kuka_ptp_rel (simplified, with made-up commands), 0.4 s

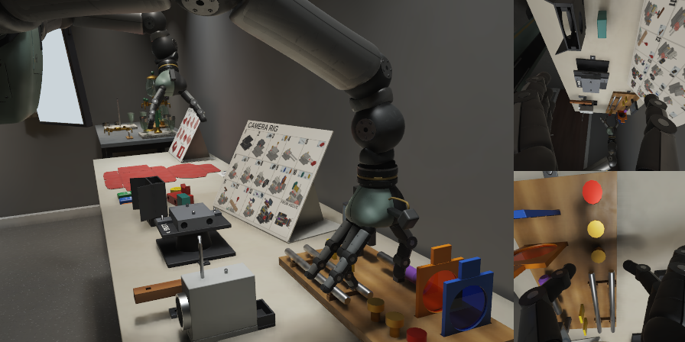R joints 93 41 -125 66 -60 15 -62, 608 -406 82, 0 0 -100, -100 0 0, 67, tips 0 -43 145, 23 100 131, 0 42 146, -23 103 129. L joints -37 107 32 109 -63 35 -54, 452 353 279, -1 -48 -88, 100 0 -1, 126, tips 0 76 145, 23 -74 147, 0 -74 147, -23 -74 147. Torso joints 876. Base. Camera 207 -990 406, 33 92 -21, 94 -35 -5

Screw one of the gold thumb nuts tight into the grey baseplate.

R: PTP_REL {A1 -0.73, A2 -0.36, A3 -0.05, A4 -0.78, A5 0.53, A6 0.08, A7 -0.15}
R: GRIP(67.2)
